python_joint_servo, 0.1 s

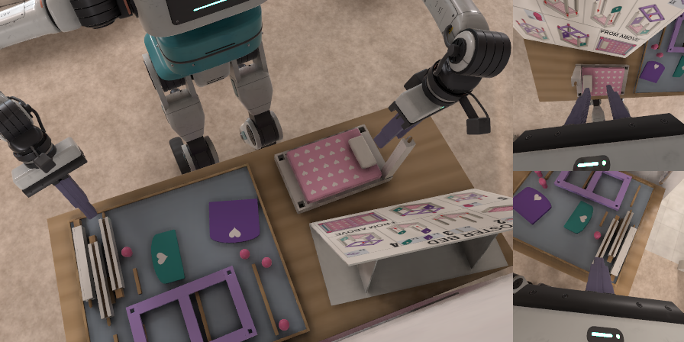R joints 121 102 -112 124 -95 73 11, 413 -426 97, 46 10 -88, 21 -98 -1, 0. L joints 114 19 -104 41 -59 106 -150, 575 196 245, -11 -16 -98, 12 -98 15, 39. Torso joints 297. Base. Camera 823 -191 963, -37 15 -92, 41 91 -1
right.servo_j([2.106, 1.780, -1.949, 2.157, -1.665, 1.267, 0.192])
right.gripper.move(0.000)
left.servo_j([1.997, 0.333, -1.815, 0.707, -1.035, 1.848, -2.612])
left.gripper.move(0.039)
torso.move(0.297)
base.move(0.000, 0.000, 0.000)

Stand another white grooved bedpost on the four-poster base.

right.servo_j([2.101, 1.793, -1.951, 2.176, -1.687, 1.254, 0.213])
right.gripper.move(0.035)
left.servo_j([1.997, 0.334, -1.815, 0.708, -1.036, 1.847, -2.612])
